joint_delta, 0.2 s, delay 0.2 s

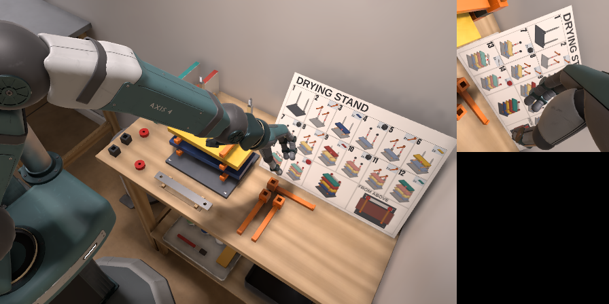R joints -60 26 109 0 -42, 374 514 208, 48 2 -88, -4 100 0, 36, tips 16 21 125, 24 72 125, 7 72 125. Torso joints 608. Base. Camera 541 38 874, -35 51 -79, 82 57 1

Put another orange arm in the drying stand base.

R500517501482500501t500500500i500501500m500500500
